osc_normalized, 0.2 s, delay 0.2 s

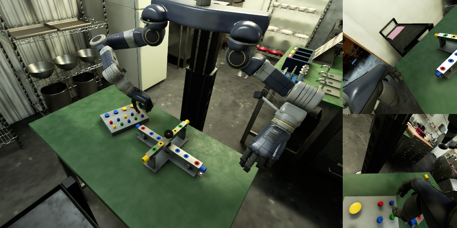R 283 -152 929, 1 0 -100, -57 82 0, 34, tips 15 22 124, 24 71 125, 6 71 125, -10 40 66, -21 39 60. L 442 377 1059, 0 -1 -100, -94 35 -1, 37, tips 15 -21 125, 23 -72 125, 6 -73 125, -10 -40 66, -21 -39 60. Base. Camera 881 301 1527, -69 -33 -64, -48 88 6

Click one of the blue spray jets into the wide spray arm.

[0.003, 0.008, -0.002, 0.000, 0.000, 0.000, 0.29, 0.000, 0.000, 0.000, 0.000, 0.000, 0.000, 0.000, 0.000, 0.000, 0.000, 0.000, 0.000, 0.000, 0.000, 0.000, 0.000, 0.000, 0.000, 0.000, 0.000, 0.000, 0.23, 0.000, 0.000, 0.000, 0.000, 0.000, 0.000, 0.000, 0.000, 0.000, 0.000, 0.000, 0.000, 0.000, 0.000, 0.000, 0.000, 0.000, 0.000]
